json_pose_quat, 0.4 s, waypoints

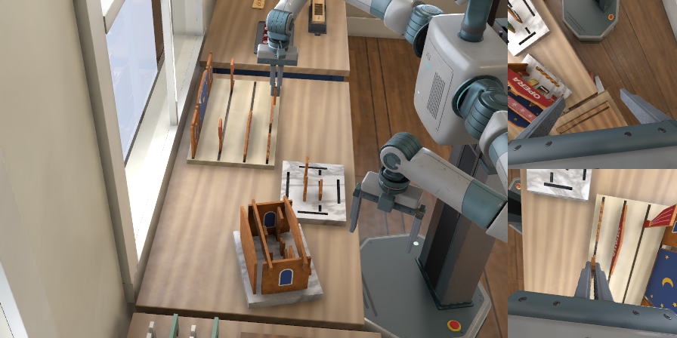R 518 -314 175, 0 -1 -100, 97 -22 0, 7. L 399 445 257, 0 0 -100, -81 58 0, 128. Base. Camera 878 1407 1343, -13 -75 -65, -99 15 3
{"right": {"position": [0.518, -0.314, 0.175], "rotation": [0.004, 0.782, 0.623, -0.002], "gripper": 0.007}, "left": {"position": [0.399, 0.445, 0.257], "rotation": [0.001, -0.456, 0.890, 0.000], "gripper": 0.128}, "base": [0.000, 0.000, 0.000]}

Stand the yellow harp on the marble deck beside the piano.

{"right": {"position": [0.469, -0.157, 0.175], "rotation": [-0.001, 0.782, 0.623, -0.001], "gripper": 0.000}}
